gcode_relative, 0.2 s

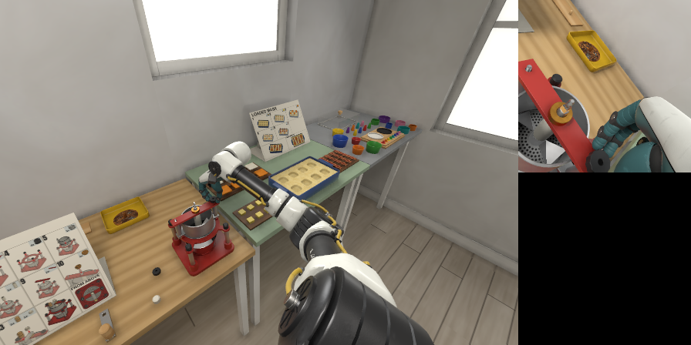R 501 -522 219, 0 -1 -100, 100 9 0, 23, tips 15 25 124, 24 63 125, 6 63 126, -9 40 66, -22 39 60. Base. Camera 38 -82 746, 43 -71 -56, -86 -52 0

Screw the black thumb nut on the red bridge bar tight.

G91 G1 X0.5 Y-0.3 Z-0.7 A0.0 B0.2 C-16.1 S21.6
M100 (index) -0.5 -0.3 0.1
M100 (middle) 0.2 -0.2 -0.4
